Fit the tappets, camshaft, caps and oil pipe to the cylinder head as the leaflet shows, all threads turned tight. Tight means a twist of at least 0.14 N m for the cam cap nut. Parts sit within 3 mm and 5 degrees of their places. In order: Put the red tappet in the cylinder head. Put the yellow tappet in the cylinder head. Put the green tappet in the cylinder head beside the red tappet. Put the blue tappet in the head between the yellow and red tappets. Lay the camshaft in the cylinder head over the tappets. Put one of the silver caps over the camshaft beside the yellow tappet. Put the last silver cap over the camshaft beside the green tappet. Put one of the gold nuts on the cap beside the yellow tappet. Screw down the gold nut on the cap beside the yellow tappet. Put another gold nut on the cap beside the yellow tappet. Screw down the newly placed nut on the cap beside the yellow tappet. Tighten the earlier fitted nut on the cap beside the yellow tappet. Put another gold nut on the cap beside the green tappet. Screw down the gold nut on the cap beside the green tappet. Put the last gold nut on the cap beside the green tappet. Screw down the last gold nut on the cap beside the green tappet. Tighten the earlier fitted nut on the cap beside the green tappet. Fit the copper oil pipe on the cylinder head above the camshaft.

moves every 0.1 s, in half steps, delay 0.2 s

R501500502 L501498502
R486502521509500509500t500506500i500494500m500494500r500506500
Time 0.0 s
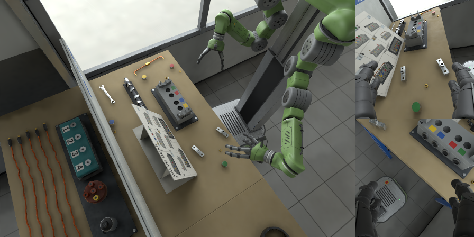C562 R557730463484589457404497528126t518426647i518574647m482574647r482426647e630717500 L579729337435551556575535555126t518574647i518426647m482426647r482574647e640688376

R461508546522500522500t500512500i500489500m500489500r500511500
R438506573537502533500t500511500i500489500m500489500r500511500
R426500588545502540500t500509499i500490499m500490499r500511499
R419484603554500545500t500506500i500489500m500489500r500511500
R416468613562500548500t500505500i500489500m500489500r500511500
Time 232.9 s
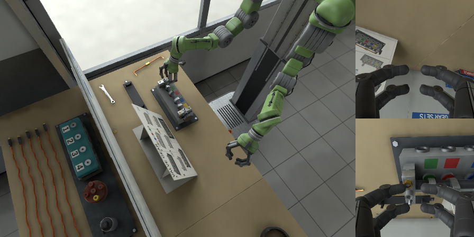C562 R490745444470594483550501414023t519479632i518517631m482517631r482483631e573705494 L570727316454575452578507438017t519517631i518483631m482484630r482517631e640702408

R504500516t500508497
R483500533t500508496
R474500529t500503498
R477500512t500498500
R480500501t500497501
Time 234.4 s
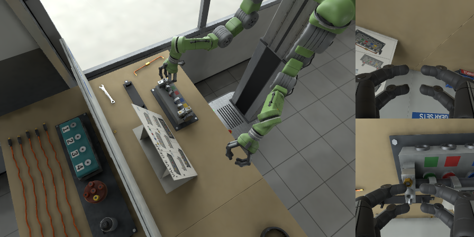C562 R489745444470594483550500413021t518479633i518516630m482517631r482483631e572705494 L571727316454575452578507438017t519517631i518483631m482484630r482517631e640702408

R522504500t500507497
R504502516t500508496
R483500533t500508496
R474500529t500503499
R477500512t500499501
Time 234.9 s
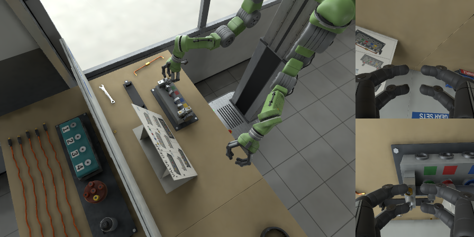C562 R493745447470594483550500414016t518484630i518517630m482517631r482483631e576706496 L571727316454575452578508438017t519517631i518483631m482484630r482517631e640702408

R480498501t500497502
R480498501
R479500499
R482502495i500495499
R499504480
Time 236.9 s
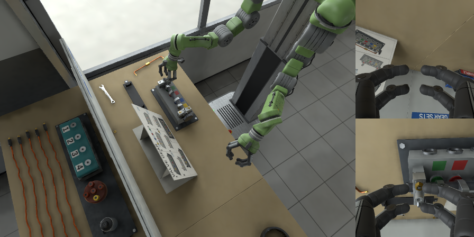C562 R488745448471594482550499413020t518484630i518520631m482517631r482483631e573705496 L571727316454575452578508438017t519517631i518483631m482484630r482517631e640702408

R499504480i500494499
R520502468
R529500477i500498500
R528496493i500501500
R527498505
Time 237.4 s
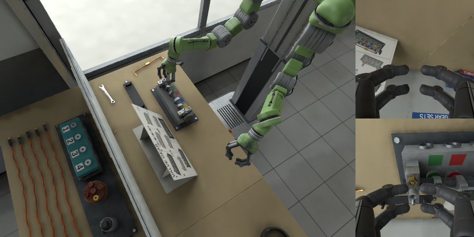C562 R488746444471594483550500413017t518483631i518515630m482517631r482483631e571704493 L570727316454575452578507438017t519517631i518483631m482484630r482517631e640702408

R528500506
R528502502t500506497
R522502500t500507497
R508500512t500509496
R494498523t500509496
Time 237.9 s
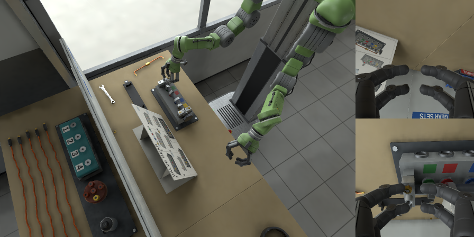C562 R493746445470594483550500413023t518478633i518517631m482517631r482483631e575706495 L571727316454575452578507438017t519517631i518483631m482484630r482517631e640702408

R491498522t500503498
Rt500498501
hold
hold
Rt500499501
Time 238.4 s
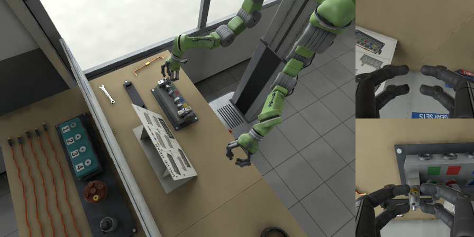C562 R492746448470594482550500413016t518484630i518517631m482517631r482483631e576706497 L571727316454575452578508438017t519517631i518483631m482484630r482517631e640702408

hold
R500500504t500499500
R494500510
R486500512
R480498505
R479498499
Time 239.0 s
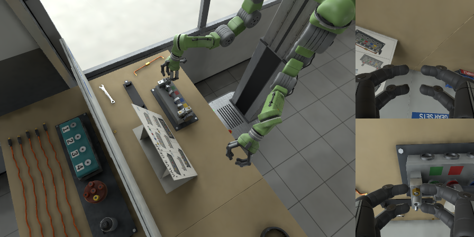C562 R491746449470594483550500413018t518483631i518517631m482517631r482483631e575706497 L571727316454575452578508438017t519517631i518483631m482484630r482517631e640702408

R476496496
R477500498
R479500499i500495499
R490502489i500494499
R511502472
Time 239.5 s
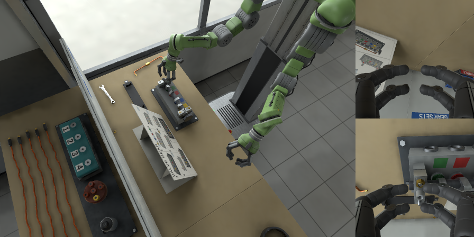C562 R486746448471594483550500413022t518483630i518521631m482517631r482483631e571705495 L571727315454575452578508438017t519517631i518483631m482484630r482517631e640702408

R525500470i500496499
R529498486i500500499
R525496501i500501500
R526500507i500502500
R527502505t500505498
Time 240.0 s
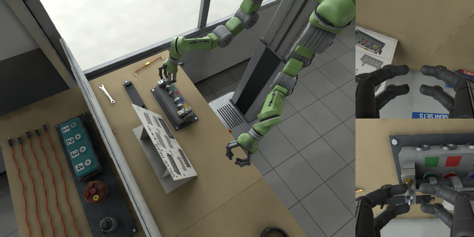C562 R489746444470594483550500413019t518480632i518515630m482517631r482483631e572705493 L571727316454575452578507438017t519517631i518483631m482484630r482517631e640702408

R527502500t500506498
R513502507t500507497
R493502526t500509496
R478500533
R475498521t500501500
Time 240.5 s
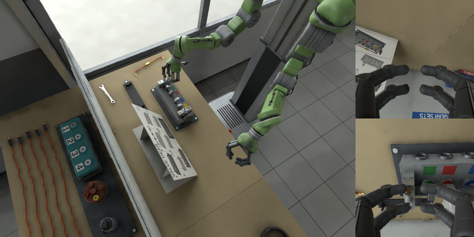C562 R493746447470594483550500413017t518484630i518517630m482517631r482483631e576706496 L571727316454575452578508438017t519517631i518483631m482484630r482517631e640702408

R478498504t500498501
R479498499t500497501i500499500
R479498499t500498501
R479500499i500495499
R490502489
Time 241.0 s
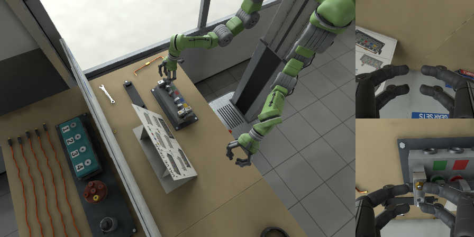C562 R487745448470594482550499413021t518484630i518521631m482517631r482483631e571705495 L571727315454575452578508438017t519517631i518483631m482484630r482517631e640702408

R511502472i500494499
R525500470
R528498484i500499500
R525498501i500501500
R526500507i500502500
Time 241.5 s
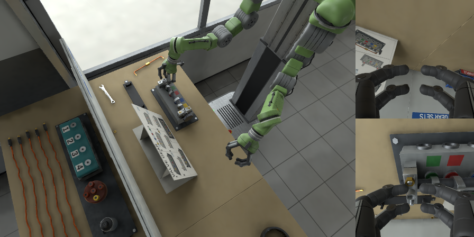C562 R489746444470594483550500413018t518481632i518515630m482517631r482483631e572704494 L570727316454575452578507438017t519517631i518483631m482484630r482517631e640702408

R528502506
R527504500t501505497
R514502506t501507497
R494502528t500508496
R478500533t500507497
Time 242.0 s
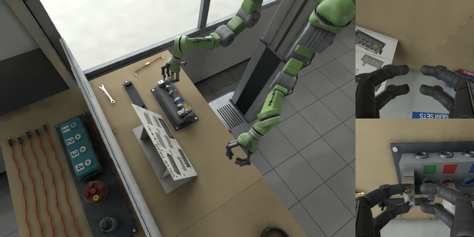C562 R493746445470594483550500413023t519478632i518517630m482517631r482483631e575706495 L571727316454575452578507438017t519517631i518483631m482484630r482517631e640702408

R475500521t500501500
R478498504t500498501
R479498499i500499500
R479498497t500498501
R479500497i500495499
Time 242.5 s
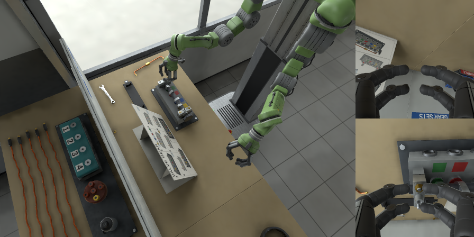C562 R489746449471594482550499413020t519485630i518520631m482517631r482483631e573705496 L571727315454575452578508438017t519517631i518483631m482484630r482517631e640702408

R490502489i500494499
R511502472
R525500470i500496499
R529496486i500500499
R525496501i500501500
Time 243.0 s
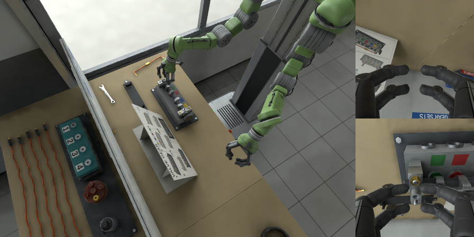C562 R488746444471594483550500413016t519483631i518515630m482517631r482483631e571704493 L570727316454575452578507438017t519517631i518483631m482484630r482517631e640702408

R528500506i500502500
R530504505
R527504500t500506498
R513502507t500507497
R491500527t499508496
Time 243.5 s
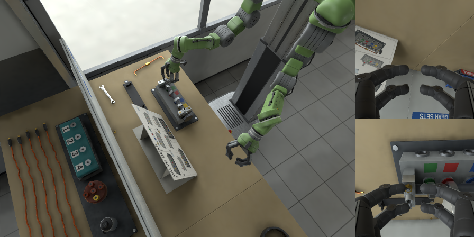C562 R492746445470594483550500413022t519478633i518517630m482517631r482483631e575705495 L571727316454575452578507438017t519517631i518483631m482484630r482517631e640702408

R477500534t499506497
R475500521t500499500
R478498504
R479498499t500497502i500499500
R479500499i500497500
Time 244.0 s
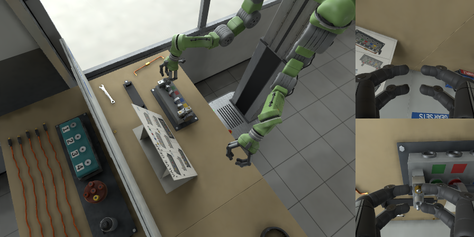C562 R489746449471594482550499413019t518485630i518520631m482517631r482483631e573705496 L571727315454575452578508438017t519517631i518483631m482484630r482517631e640702408

R479502499i500495500
R487502493
R504502485i500494499
R512500483
R511496490i500499499
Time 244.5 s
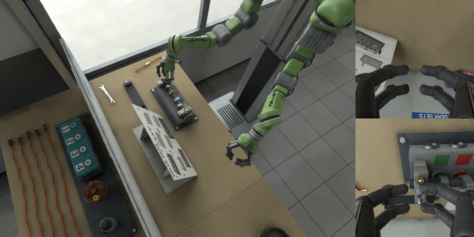C562 R486746447471594483550500413017t518483631i518516631m482517631r482483631e570704494 L570727316454575452578507438017t519517631i518483631m482484630r482517631e640702408

Ri500501500
R503498501i500502500
hold
R503500496
R508500489
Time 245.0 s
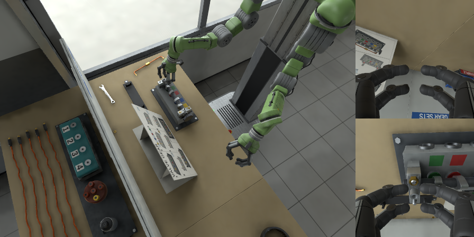C562 R487746445470594483550500413017t518483631i518517631m482517631r482483631e571704494 L571727316454575452578508438017t519517631i518483631m482484630r482517631e640702408

R514498488
R521498496
R524498504
R528502506t501502498
R530504507t501505497
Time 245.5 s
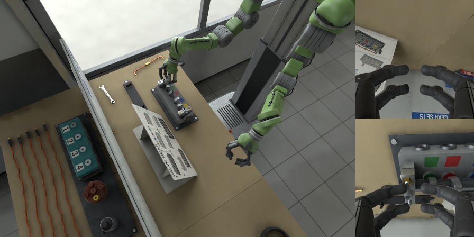C562 R489746443470594482550500413021t518480633i518517631m482517631r482483631e572704494 L571727316454575452578507438017t519517631i518483631m482484630r482517631e640702408

R530504501t501507496
R515502508t500508496
R493500526500500500500t500509496
R477500534
R474500520t500499501
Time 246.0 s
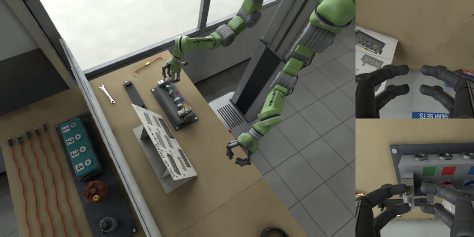C562 R494746446470594482550500414018t519483630i518517631m482517631r482483631e576706496 L571727316454575452578507438017t519517631i518483631m482484630r482517631e640702408

R478498504
R479498499
R481500498
R481500498i500496499
R490502489i500495499
